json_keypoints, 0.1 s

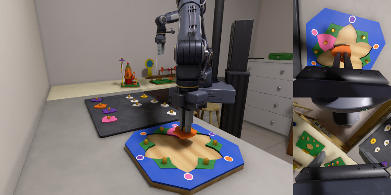R 342 -90 281, 0 0 -100, 0 100 0, 110. L 89 690 70, 0 0 -100, -79 61 0, 11. Base. Camera 56 1183 304, 29 -92 -27, -95 -30 -2
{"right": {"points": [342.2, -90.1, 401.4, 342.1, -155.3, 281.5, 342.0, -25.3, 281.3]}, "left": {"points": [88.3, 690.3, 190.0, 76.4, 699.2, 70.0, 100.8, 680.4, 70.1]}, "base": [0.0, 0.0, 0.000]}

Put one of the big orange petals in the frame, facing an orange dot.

{"right": {"points": [342.3, -90.0, 401.3, 342.3, -155.1, 281.4, 342.2, -25.1, 281.3]}, "left": {"points": [65.4, 704.8, 190.0, 58.6, 712.5, 70.1, 72.6, 697.8, 70.0]}, "base": [0.0, -0.1, 0.000]}
